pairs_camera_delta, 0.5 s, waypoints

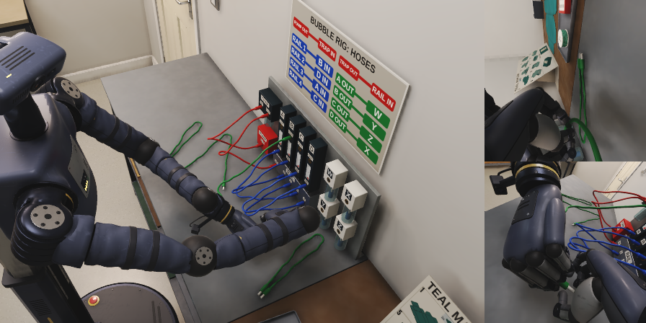R 83 234 1303, -14 75 65, -42 -64 64, 14, tips 18 27 107, 17 69 107, 6 44 69, -10 41 62, -22 40 55. L 65 232 1287, 71 22 67, -41 -65 64, 1, tips 14 -35 124, 16 -56 125, 7 -45 62, -10 -43 56, -22 -42 51. Base. Camera 1157, 0 -71 -71

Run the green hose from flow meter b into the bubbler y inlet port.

R: position x=+4 y=-8 z=-7 grip=-2 thumb thumb_x=+0 thumb_y=+0 thumb_z=+0 index index_x=+0 index_y=-3 index_z=+0 middle middle_x=+0 middle_y=+0 middle_z=+5 ring ring_x=+0 ring_y=+0 ring_z=+3 little little_x=+0 little_y=+0 little_z=+2 | L: position x=+0 y=+0 z=+0 grip=-1 thumb thumb_x=+1 thumb_y=-13 thumb_z=-4 index index_x=+2 index_y=+12 index_z=-5 middle middle_x=+0 middle_y=+0 middle_z=+0 ring ring_x=+0 ring_y=+0 ring_z=+0 little little_x=+1 little_y=+0 little_z=+0 | base forward=+0 left=+0 turn_left=+0.0
